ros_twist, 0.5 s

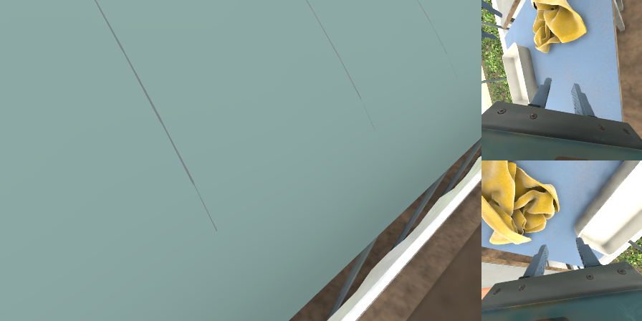R 594 -193 165, 39 1 -92, 61 75 26, 55. L 394 -1 130, 60 -32 -73, -64 36 -68, 40. Base. Camera 1465 -226 1065, -58 48 -66, 62 78 2

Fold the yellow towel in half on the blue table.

right_twist: {linear: {x: 0.000, y: 0.000, z: 0.000}, angular: {x: 0.00, y: 0.00, z: 0.00}}
right_gripper: {position: 0.055}
left_twist: {linear: {x: 0.000, y: 0.000, z: 0.000}, angular: {x: 0.00, y: 0.00, z: 0.00}}
left_gripper: {position: 0.040}
cmd_vel: {linear: {x: -0.049, y: -0.123}, angular: {z: -0.003}}
